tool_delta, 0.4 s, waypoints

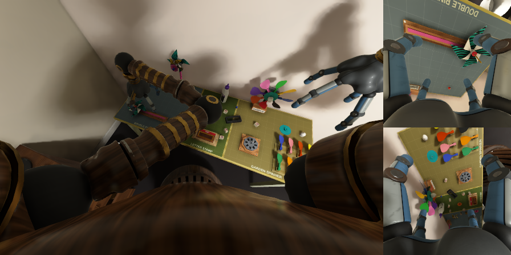R 509 404 305, -1 100 0, -99 -1 -12, 195, tips 0 -110 179, 110 0 179, 0 110 179, -110 0 179. L -292 660 505, -1 100 4, -75 2 -66, 160, tips 0 91 179, 87 0 179, 0 -88 179, -87 0 179. Camera 763, 0 90 43, 100 0 0

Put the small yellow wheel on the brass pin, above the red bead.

R500501500500500500500i500500500m500500500r500500500 L543438503502497504472t500487500i482500500m500518500r518500500
